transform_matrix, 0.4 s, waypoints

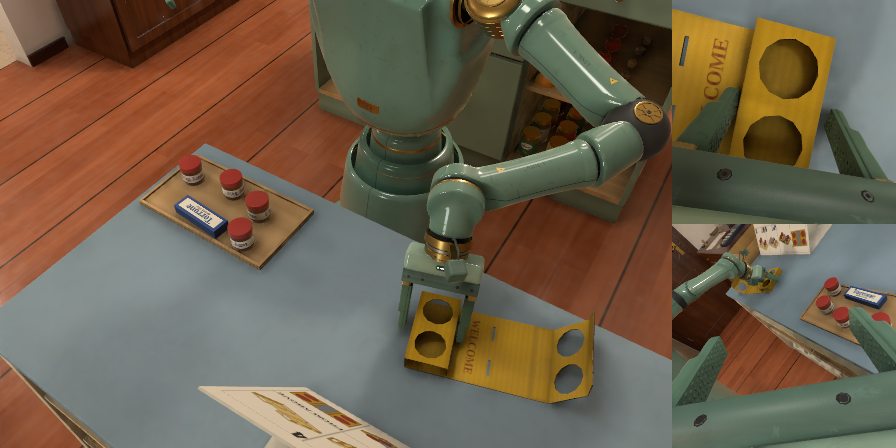R 373 -223 1094, 41 85 -34, 78 -52 -36, 110. L 549 420 802, 44 17 -88, 38 -92 1, 78. Base. Camera 993 640 1568, -50 -45 -74, -64 77 -4
right matrix: 0.482 0.777 0.406 0.373 0.117 -0.516 0.849 -0.223 0.868 -0.361 -0.339 1.094; gripper: 0.110
left matrix: 0.810 0.383 0.443 0.549 0.342 -0.924 0.172 0.420 0.476 0.012 -0.880 0.802; gripper: 0.078
base: 0.000 0.000 0.000

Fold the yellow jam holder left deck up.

right matrix: 0.482 0.777 0.406 0.373 0.117 -0.516 0.849 -0.223 0.869 -0.361 -0.339 1.094
left matrix: 0.802 0.376 0.465 0.517 0.328 -0.927 0.183 0.426 0.499 0.006 -0.866 0.832; gripper: 0.097
base: 0.000 0.000 0.001
